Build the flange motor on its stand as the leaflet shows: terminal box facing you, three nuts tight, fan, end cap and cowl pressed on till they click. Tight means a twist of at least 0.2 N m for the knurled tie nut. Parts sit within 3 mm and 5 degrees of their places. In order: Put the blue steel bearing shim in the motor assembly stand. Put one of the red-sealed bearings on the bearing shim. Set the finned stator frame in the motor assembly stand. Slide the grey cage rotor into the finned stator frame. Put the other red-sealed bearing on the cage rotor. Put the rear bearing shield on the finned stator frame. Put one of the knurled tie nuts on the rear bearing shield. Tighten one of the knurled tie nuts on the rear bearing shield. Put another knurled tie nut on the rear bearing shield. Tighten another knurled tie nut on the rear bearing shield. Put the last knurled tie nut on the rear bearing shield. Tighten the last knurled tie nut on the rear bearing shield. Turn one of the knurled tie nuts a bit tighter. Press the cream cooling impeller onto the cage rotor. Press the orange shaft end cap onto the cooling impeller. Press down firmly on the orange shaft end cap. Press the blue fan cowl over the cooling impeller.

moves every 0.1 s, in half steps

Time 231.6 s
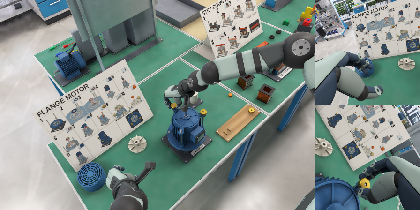C550 R496676398500600500418500557017t510523604i521549605m505555606r491536546e579598372 L459666325521586546591500458038t513486604i520435606m505435606r492466556e461609228

R507494503500472500500
R505494503500452500500t500499500i499501500m500501500
R504496501500428500500m500501500
R504498501500414500500t500496499i500505499m500505499r500500501
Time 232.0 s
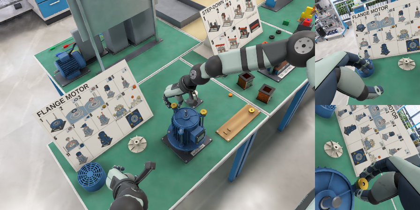C550 R496676399500600500403500526022t510520604i521553605m505556606r491536546e582599375 L460666325521586546591500458038t513486604i520435606m505435606r492466556e461609228

R504498499500410500500t501496499i500508499m500504499r500499504
R504500497500410500500t502497500i499508499r500497505
R502500498500410500500t503500501i499504501m500499500r500498506
R502500498500436500500i499502501m501500500r500499506
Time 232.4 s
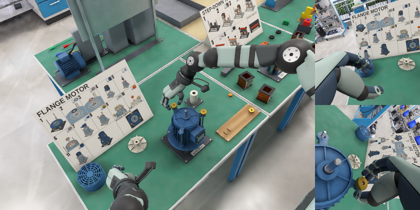C550 R496676399500600500408500462031t512517604i520561605m505560605r491534551e577607375 L460666326521586546591500458038t513486604i520435606m505435606r492466556e461609228

R504504497500478500500t502508499i500497500m500497499r500500503
R506504497500506500500t500502500i500499500m500499500r500500502
R506500499500512502500t500504500i500496500m500496500
R504496497500512502500t500498501i500496501m500496501
